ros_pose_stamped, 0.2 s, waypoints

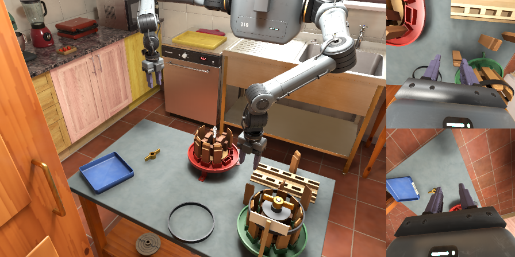R 335 -416 1101, 0 0 -100, -95 30 0, 40. L 530 154 986, -1 0 -100, 11 99 0, 48. Base. Camera 1360 367 1731, -72 -40 -58, -48 87 0
right_pose: {position: {x: 0.3345, y: -0.4163, z: 1.1014}, orientation: {x: -0.593, y: 0.805, z: 0.000, w: 0.001}}
right_gripper: {position: 0.0395}
left_pose: {position: {x: 0.5300, y: 0.1539, z: 0.9861}, orientation: {x: -0.054, y: -0.999, z: -0.001, w: 0.004}}
left_gripper: {position: 0.0475}
base: {forward: 0.0000, left: 0.0000, turn_left: 0.000}

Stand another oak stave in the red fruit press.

right_pose: {position: {x: 0.3348, y: -0.4167, z: 1.1018}, orientation: {x: -0.593, y: 0.805, z: 0.000, w: 0.001}}
left_pose: {position: {x: 0.5581, y: 0.1776, z: 0.9684}, orientation: {x: -0.010, y: -1.000, z: 0.000, w: 0.004}}
base: {forward: 0.0002, left: -0.0001, turn_left: 0.000}
